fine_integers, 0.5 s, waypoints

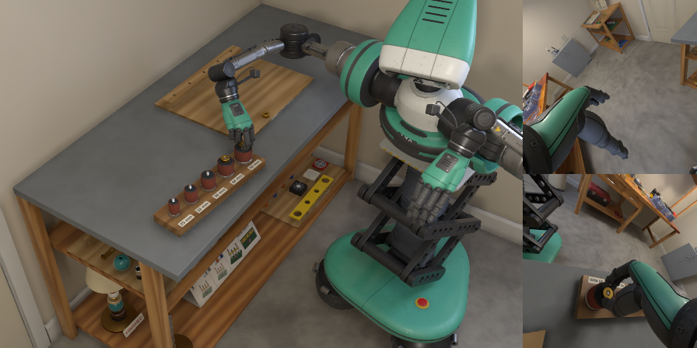R 426 -384 95, 0 -1 -100, 25 97 -1, 16, tips 13 31 124, 24 61 125, 7 63 125, -10 42 56, -22 42 51. L 440 250 308, 0 0 -100, -100 0 0, 96, tips 15 12 123, 21 -106 124, 4 -106 125, -13 -107 122, -28 -104 102. Base. Camera 1440 750 1337, -51 -54 -67, -73 69 1
42615,-38426,9457,3955,31120,-101,1567,1263,3124,12382,2436,6069,12518,653,6314,12515,-1011,4185,5633,-2188,4181,5126,44044,24980,30831,22212,-22207,1,9600,1511,1203,12308,2107,-10568,12423,400,-10621,12529,-1251,-10690,12154,-2811,-10439,10221,0,0,0

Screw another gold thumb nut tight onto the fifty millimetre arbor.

42710,-38421,9429,6569,30637,-120,83,2325,5532,11478,2172,4906,12118,571,5036,11998,-1003,4275,5595,-2151,4181,5114,44070,24976,30819,22210,-22210,0,9600,1511,1203,12308,2107,-10568,12423,400,-10621,12529,-1251,-10690,12154,-2811,-10439,10221,3,6,-1
